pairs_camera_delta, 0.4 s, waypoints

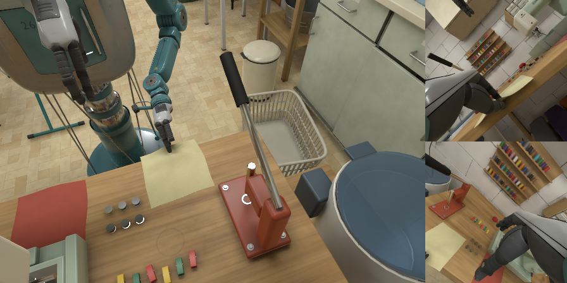R -235 -122 495, 4 62 78, 33 73 -60, 96, tips 15 -12 123, 21 106 124, 4 106 125. L -129 20 804, 26 96 12, -20 -7 98, 0, tips 15 -38 125, 17 -53 126, 6 -43 74. Camera 646, -4 -62 -78

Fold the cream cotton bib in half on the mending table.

R: position x=+0 y=+0 z=+0 rotation rx=-0.1 ry=+0.0 rz=+0.0 | L: position x=+2 y=-4 z=-8 rotation rx=+3.8 ry=-1.3 rz=+0.5 thumb thumb_x=+1 thumb_y=-15 thumb_z=-6 index index_x=+2 index_y=+15 index_z=-5 middle middle_x=+0 middle_y=+0 middle_z=-4
